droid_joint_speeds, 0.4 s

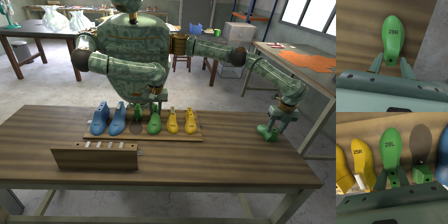R joints 106 -10 -101 92 -118 95 -113, 383 124 75, 0 0 -100, 11 -99 0, 28. L joints 102 70 -105 42 130 -94 -7, 476 687 61, 0 0 -100, 11 99 0, 46. Torso joints 209. Base. Camera 1116 157 590, -82 3 -57, 1 100 5

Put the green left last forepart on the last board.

[-0.02, 0.00, -0.02, -0.01, -0.01, -0.02, 0.01, 0.84, -0.03, -0.01, 0.00, -0.01, 0.00, 0.03, -0.02, 0.59, 0.000, 0.000, 0.000, 0.000]
